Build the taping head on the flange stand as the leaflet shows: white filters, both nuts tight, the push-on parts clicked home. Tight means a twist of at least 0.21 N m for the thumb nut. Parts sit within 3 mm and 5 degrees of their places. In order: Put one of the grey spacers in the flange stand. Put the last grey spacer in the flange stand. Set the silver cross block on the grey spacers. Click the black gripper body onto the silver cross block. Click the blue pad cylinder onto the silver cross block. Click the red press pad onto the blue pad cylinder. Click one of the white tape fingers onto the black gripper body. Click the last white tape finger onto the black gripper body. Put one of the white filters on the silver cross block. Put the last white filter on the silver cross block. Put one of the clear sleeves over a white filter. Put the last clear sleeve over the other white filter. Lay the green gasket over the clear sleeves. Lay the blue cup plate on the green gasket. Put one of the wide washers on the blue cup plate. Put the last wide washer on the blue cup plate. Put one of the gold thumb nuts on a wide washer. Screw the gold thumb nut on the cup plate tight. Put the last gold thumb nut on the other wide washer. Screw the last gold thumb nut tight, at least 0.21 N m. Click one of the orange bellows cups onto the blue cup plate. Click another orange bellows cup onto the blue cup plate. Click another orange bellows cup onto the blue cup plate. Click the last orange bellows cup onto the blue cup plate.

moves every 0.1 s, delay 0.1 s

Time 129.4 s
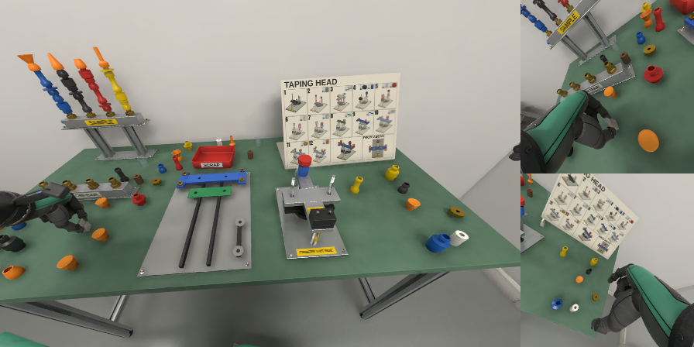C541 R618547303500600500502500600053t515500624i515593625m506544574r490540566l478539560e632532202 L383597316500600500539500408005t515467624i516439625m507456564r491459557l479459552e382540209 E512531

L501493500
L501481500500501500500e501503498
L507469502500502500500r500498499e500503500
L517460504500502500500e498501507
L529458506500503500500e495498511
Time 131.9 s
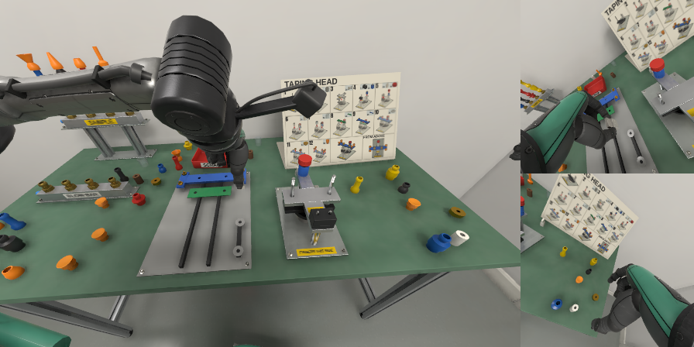C541 R618547303500600500502500600053t515500624i515593625m506544574r490540566l478539560e632532202 L499556312500600500513500401005t516467624i516439625m507455563r490457556l478458551e417515296 E512531

L554498484500504500500e554470511
L553500483500504499500e554476507
L551501481500504499500e552484505
L544503482500503499500
L533504486500502499500
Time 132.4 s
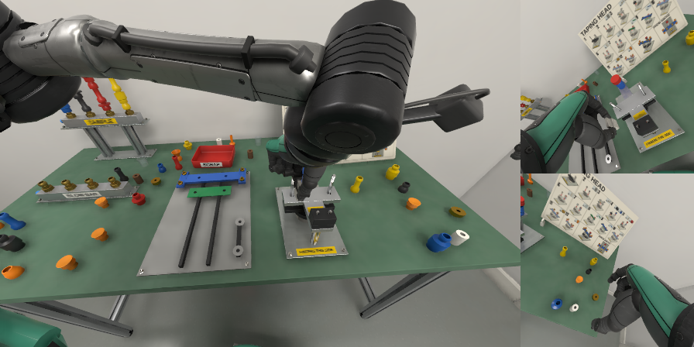C541 R618547303500600500502500600053t515500624i515593625m506544574r490540566l478539560e632532202 L526557303499600500507500400005t516467624i516439625m507455563r490457556l478458551e445504301 E512531

L519505491
L507503496500501499500
hold
hold
hold
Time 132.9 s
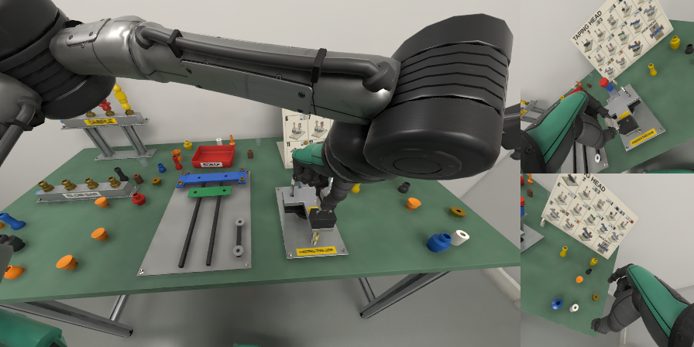C541 R618547303500600500502500600053t515500624i515593625m506544574r490540566l478539560e632532202 L531558301500600500506500400005t516467624i516439625m507455563r490457556l478458551e451504301 E512531

L500500500
L500502501
L499504502
L499505502
L499505501
L500505501
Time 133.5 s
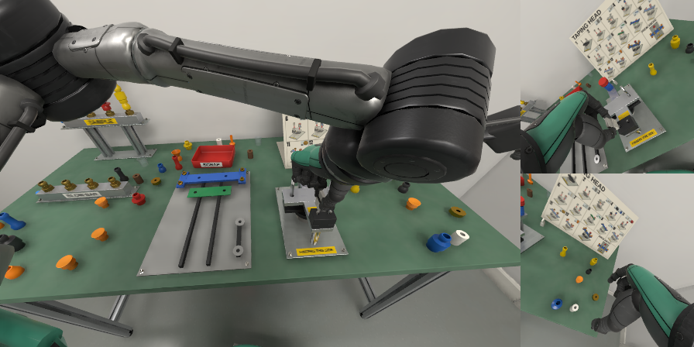C541 R618547303500600500502500600053t515500624i515593625m506544574r490540566l478539560e632532202 L531560302500600500506500400005t516467624i516439625m507455563r490457556l478458551e450505301 E512531

L500505501
L500505501
L499505500
L499505500
L500505500
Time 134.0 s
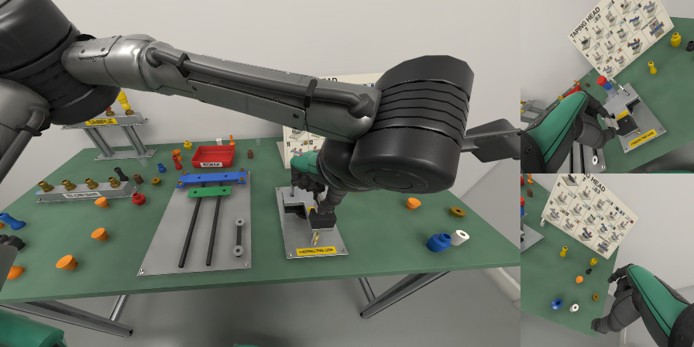C541 R618547303500600500502500600053t515500624i515593625m506544574r490540566l478539560e632532202 L531563302500600500506500400005t516467624i516439625m507455563r490457556l478458551e450507302 E512531

L500505500
L500505500
L500505500
L500505499
L500506499
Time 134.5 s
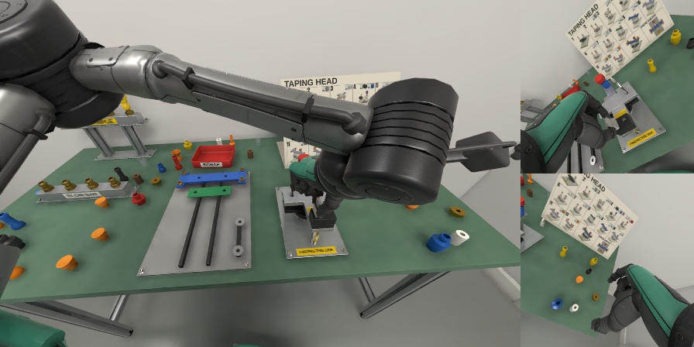C541 R618547303500600500502500600053t515500624i515593625m506544574r490540566l478539560e632532202 L531566302501600500506500400005t516467624i516439625m507455563r490457556l478458551e451508303 E512531

hold
L500499500
hold
hold
hold
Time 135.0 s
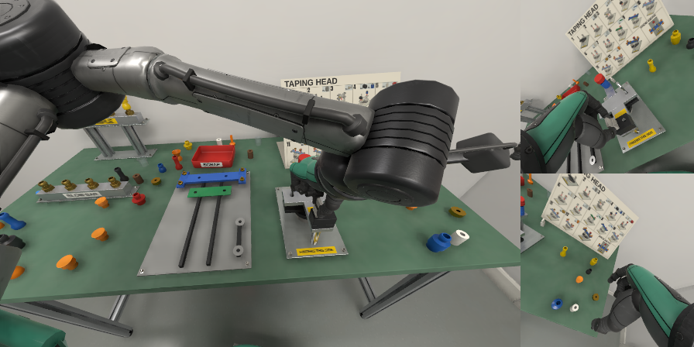C541 R618547303500600500502500600053t515500624i515593625m506544574r490540566l478539560e632532202 L531565302500600500506500400005t516467624i516439625m507455563r490457556l478458551e451508302 E512531

hold
hold
L499504500t504465483i507534482
L499507500t504463481i507536480
L499508500i508536480
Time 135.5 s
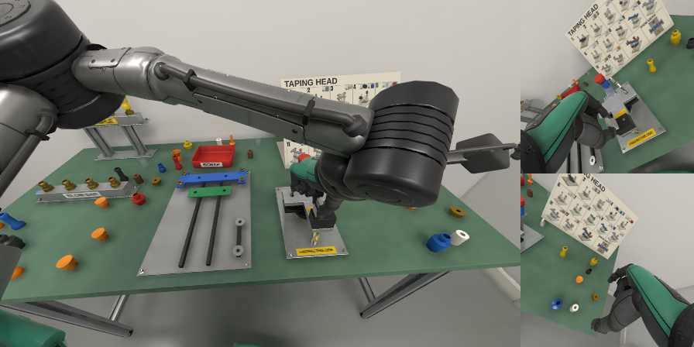C541 R618547303500600500502500600053t515500624i515593625m506544574r490540566l478539560e632532202 L531566302501600501506501400005t516467624i516439625m507455563r490457556l478458551e451508303 E512531

L500509500
L500510500
L499510500
hold
L499510500
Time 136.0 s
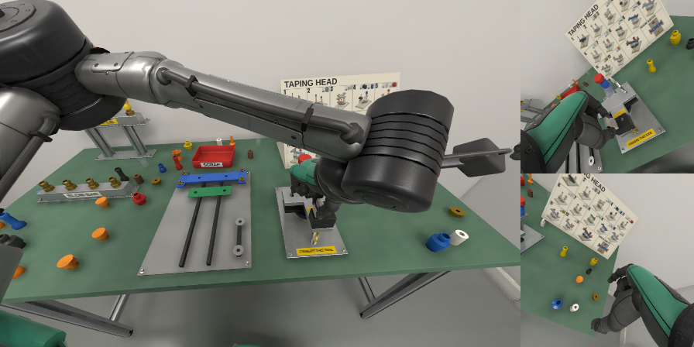C541 R618547303500600500502500600053t515500624i515593625m506544574r490540566l478539560e632533203 L531567302501600501506501400005t515467624i515439625m507455563r490457556l478458551e451509303 E512531

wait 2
L499505500
L499501500
L499498500
L499497500
L499497500
